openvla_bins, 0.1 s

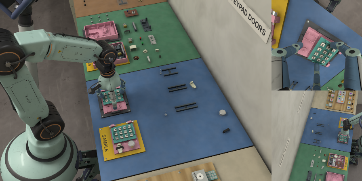R -99 31 1191, 6 66 75, -23 -72 66, 85, tips 0 -51 147, 44 25 147, -43 25 147. Base. Camera 936, -6 -67 -74

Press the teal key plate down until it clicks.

128 129 129 128 128 128 153 128 128 128 128 128 128 128 128 128 128 128 128
